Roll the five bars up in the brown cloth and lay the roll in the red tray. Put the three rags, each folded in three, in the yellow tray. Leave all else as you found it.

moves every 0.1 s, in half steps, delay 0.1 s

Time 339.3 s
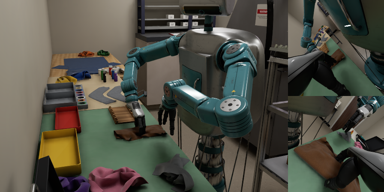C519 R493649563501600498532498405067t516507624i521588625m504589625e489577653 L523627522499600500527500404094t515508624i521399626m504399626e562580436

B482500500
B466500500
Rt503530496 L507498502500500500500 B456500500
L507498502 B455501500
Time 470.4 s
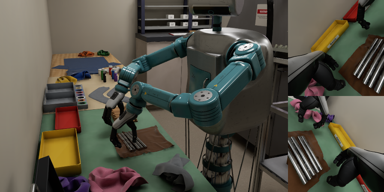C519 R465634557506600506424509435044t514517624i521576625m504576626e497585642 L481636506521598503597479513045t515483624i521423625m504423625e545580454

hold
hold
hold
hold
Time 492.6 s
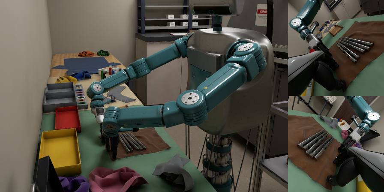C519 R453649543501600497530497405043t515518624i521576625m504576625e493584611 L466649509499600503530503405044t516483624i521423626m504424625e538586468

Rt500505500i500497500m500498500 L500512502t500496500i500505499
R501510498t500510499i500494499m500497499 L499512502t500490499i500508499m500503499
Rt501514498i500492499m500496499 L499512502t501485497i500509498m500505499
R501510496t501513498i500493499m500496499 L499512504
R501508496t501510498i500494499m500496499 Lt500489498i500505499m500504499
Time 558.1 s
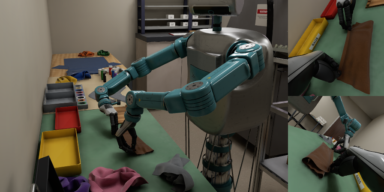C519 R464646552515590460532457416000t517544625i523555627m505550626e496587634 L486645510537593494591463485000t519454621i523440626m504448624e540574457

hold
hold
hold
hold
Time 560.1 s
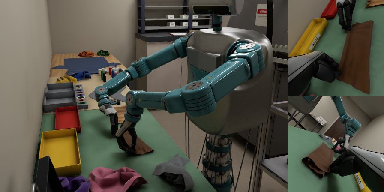C519 R464646552515590460532457416000t517544625i523555627m505550626e496587634 L486645510537593494591463485000t519454621i523440626m504448624e540574457

hold
hold
hold
hold
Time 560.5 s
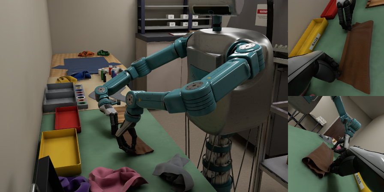C519 R464646552515590460532457416000t517544625i523555627m505550626e496587634 L486645510537593494591463485000t519454621i523440626m504448624e540574457

hold
hold
hold
hold
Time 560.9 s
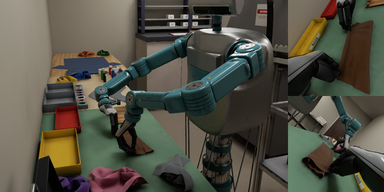C519 R464646552515590460532457416000t517544625i523555627m505550626e496587634 L486645510537593494591463485000t519454621i523440626m504448624e540574457

hold
hold
hold
hold
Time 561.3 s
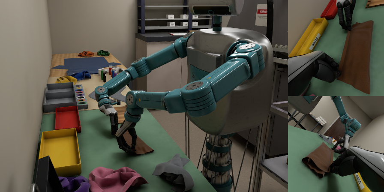C519 R464646552515590460532457416000t517544625i523555627m505550626e496587634 L486645510537593494591463485000t519454621i523440626m504448624e540574457

hold
hold
R495502505 L502504493
R497504505 L503506497
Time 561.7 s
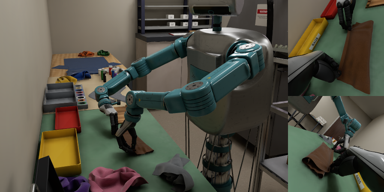C519 R464646552515590460532457416000t517544625i523555627m505550626e496587634 L486645510537593494591463485000t519454621i523440626m504448624e540574457

R499506502 L502506500
R500504500 L502508501
R500504500 L501508504
R500502500t500511495i497487495m500496497 L501506504t497497499i498512496
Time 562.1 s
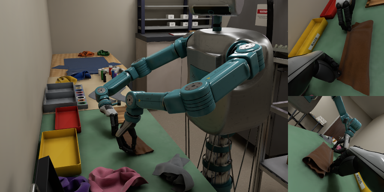C519 R464647552515590460532457415000t517544625i523555627m505550626e496588633 L487646510537593494591462485000t519454621i522441626m504448624e540574457

Rt499504498i497493497m500499498 Lt496505501i498505498m500496501e496494501
R500500500t499493499i498503498m500507499 Lt496510503i499501499m500494502
Rt499491500i499505499m500509500 L500502498t496511503m500494502
R500498500t499490500i499504498m500509500 Lt498508502
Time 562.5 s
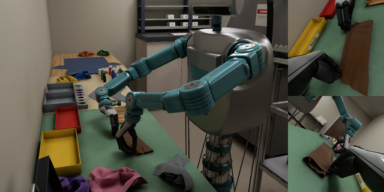C519 R464647552514591460532458415000t516541624i521556626m504554625e496588634 L486647511537593494591462485002t516460623i521443625m504444625e539574458

Rt499495500m500504500 Lt500503500
Rt500499500i500501500m499500500
Rt500499500i500502501m500501500 Lt500502500i500498500m500498500
Rm500501500 Lt500502500
R500498498t500497500i500503500m500503500 L498500500t500503500i500497500m500497499
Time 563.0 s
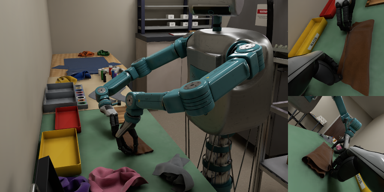C519 R464647552514591460532458415011t515534624i521560625m504560625e496588634 L486647511537593494591462485010t515466624i521441625m504441626e539574458

Lt500503500i500497500m500497500
R500498500m500502500
hold
Rt500497500i500502500m500503500 Lt500502500i500497500m500497500
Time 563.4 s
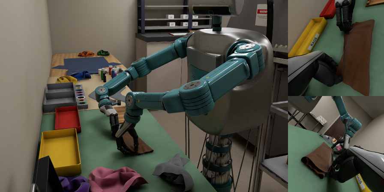C519 R464646552514591460532458415016t515531624i521563625m504562625e496587634 L486647511537593494591462485016t515469624i521438625m504438625e539574458

R500498502 L498498499t500502500
R500494502t500497500i500503500m500503500e497490503 L496494499t500502500
R499488504t500497500i500503500m500502500 L494486499t500503500i500497500m500498500
R498482507t500497500i500503500m500503500 L493480498t500503500m500498500
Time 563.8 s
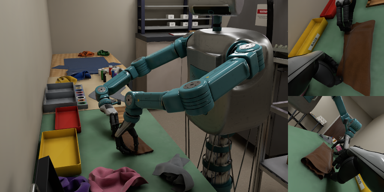C519 R464645552514591460532458415022t515528624i521565625m504565625e495587634 L485646511537593494591462485021t515471624i521435625m504435625e539573458

R496478509500502500500t500497500i500503500m500503500 L493478498t500504500i500497500m500497500
R498476511502504500500t500497500m500503500 L493476498500498502500
R500478510504510499500i500502500 L498478499501496504500i500498500m500497500
R504484507504518501500 L501482498501494506500t501502500i500498500
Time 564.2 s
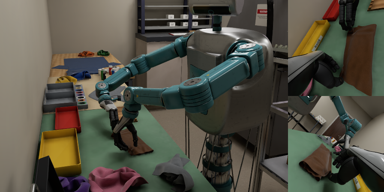C519 R464641554513591461530459414029t515525624i521568625m504569625e495584638 L484641510536593494592463486028t515475624i521432625m504432625e539571458

R503490505507526502500 L504488499500492508500
R505494505511530502500 L506492499500490510500
R507494502511532502500e501466537 L508496500500488510500
R506496501511534502500m500501500 L510498500500488510500
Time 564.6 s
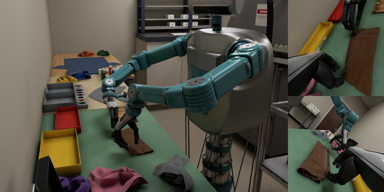C519 R465639556505594465512465407030t515524624i521569625m504569625e496580647 L485639510530595497595470492031t515476624i521430625m504430625e540570455

R506496501511534502500 L510498500501488512500
R506496501510532500500 L510496500501488512500
R506496501508528498500 L508498500500490510500
R509496496506524499500 L506498501499492506500
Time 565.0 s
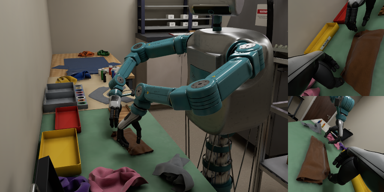C519 R466638556497596473489472404031t515524624i521569625m504570625e495570651 L487638510522598500598478500031t515476624i521430625m504430625e543571452

R507496496506522499500t500499500i500501500 L506498501499492506500t500501500i500499500m500499500
R504494501507522496500e472388426 L506498501500492508500
R499496506509526496500e486420442 L508498500500492508500
R498500509510530498500e494448456 L509498502500490508500e505502495
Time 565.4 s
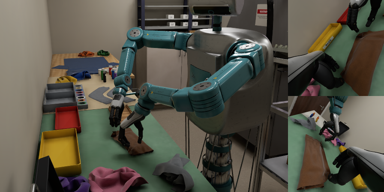C519 R467637556494597477473477407032t515524624i521570625m504570625e489548641 L488638510517599501598483506032t515477624i521429625m504429625e545573451

R500500508510528498500e498464467 L509498502498488511500e505500497
R503502503507522496500m500501500e499480478 L509496502498488511500
R502504501503512497500 L510498500498488511500
L508498500498490511500
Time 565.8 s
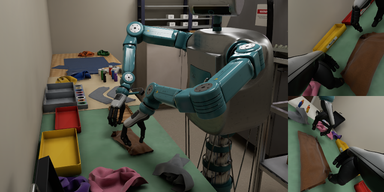C519 R467637557493598484456482412032t515523624i521570625m504571625e488541634 L489637510509600501598491515032t515477624i521429625m504429625e546573451

hold
hold
hold
R498494500t500499500i500501500
R499486502500498500500
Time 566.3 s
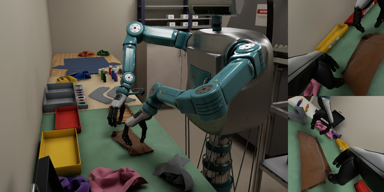C519 R467637557493598484455482412032t515523624i521570625m504571625e488540634 L490637510505600501598495518032t515477624i521429625m504429625e547575450

R498468509500492500500
R497452513500488500500
R495444514500486500500
R497446513500486500500
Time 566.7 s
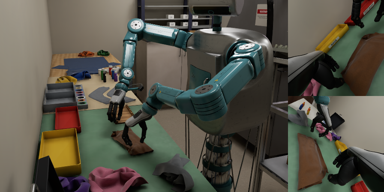C519 R466631559493598484460482410033t515523624i521571625m504571625e490536637 L490637510505600501598495518032t515477624i521429625m504429625e547575450

R498460509500490498500
R499478504
R499492502500498500500
hold
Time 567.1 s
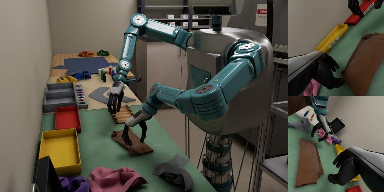C519 R466622561495598483466482407034t515523624i521571625m504571625e492530641 L490637510505600501598495518032t515477624i521429625m504429625e547575450

R500500500
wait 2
R505500497500498498500
R516502488499494494500
R534502478496490491500
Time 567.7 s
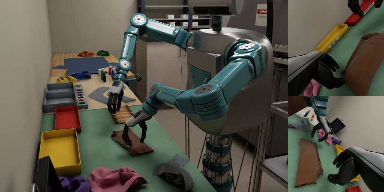C519 R466622561495598483467482407034t515523624i521571625m504571625e492530642 L490637510505600501598495518032t515477624i521429625m504429625e547575450

R550504467495484487500
R567502461494478483500
R580502458493474481500
R589500460495470479500e490548500 Le500500500
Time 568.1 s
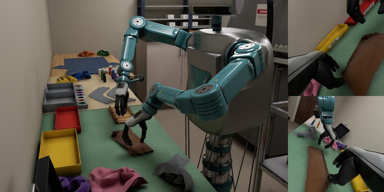C519 R477622554507598480476482405034t515523624i521571625m504571625e491534641 L490637510505600501598495518032t515477624i521429625m504429625e547575450

R594500465497468478500e491560504
R590500474501470479500e493560504
R584500482504472483500e495560503
R571500487507474488500e498568499
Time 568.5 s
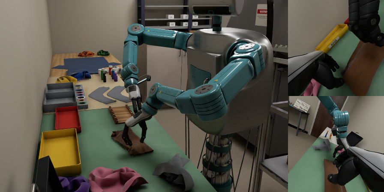C519 R497622547526595482496482402034t515523624i521571625m504571625e489545640 L490637510505600501598495518032t515477624i521429625m504429625e547574450

R552504494511482493500e501568504
R531506499513490501500e505568505
R508510500514500507500e508570506
R484508502515512513500e512566507
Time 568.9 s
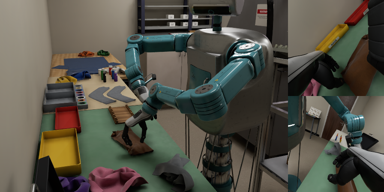C519 R509623546532594494509490401034t515523624i521571625m504571625e489559641 L490637510505600501598495518032t515477624i521429625m504429625e547574450

R464508503516524517500e514564509
R446506505513536520500e519560510
R430504509511544520500e521558511
R421500515509550520500e524552513
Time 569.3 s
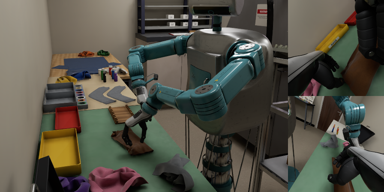C519 R502625546521598500493502400034t515523624i521571625m504571625e492573643 L490637510505600501598495518032t515477624i521429625m504429625e547575450

R417496522507556519500e524548513
R418492528504556518500e522542513
R424492535502554516500e521538511
R431492537501550514500e521532511
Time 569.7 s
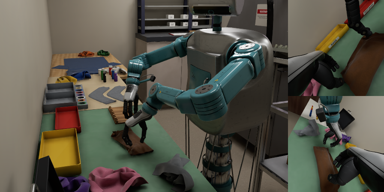C519 R484624551508600499454503411034t515523624i521571625m504571625e497583645 L490637510505600501598495518032t515477624i521429625m504429625e547575450

R442490534499544513500e518524508
R456492529498536511500e514518507
R469494524500526508500e509514504
R481496515501514504500
